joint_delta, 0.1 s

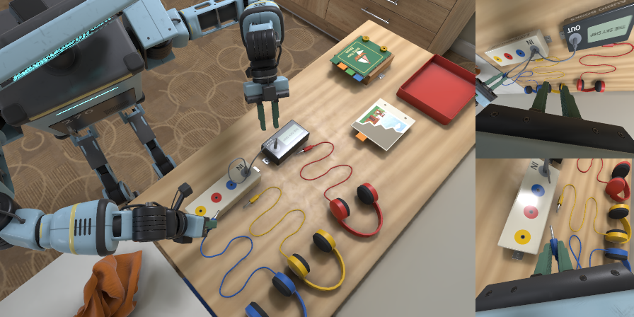R joints 125 7 -97 71 -70 51 -76, 591 116 87, 5 58 -81, 72 54 44, 13. L joints 95 90 -44 126 91 -70 17, 477 387 196, 54 -21 -82, 36 93 0, 25. Torso joints 305. Base. Camera 874 49 902, -43 25 -86, 54 84 -3

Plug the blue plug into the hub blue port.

R542520482585435442414487 L502500502500502497500500 T498
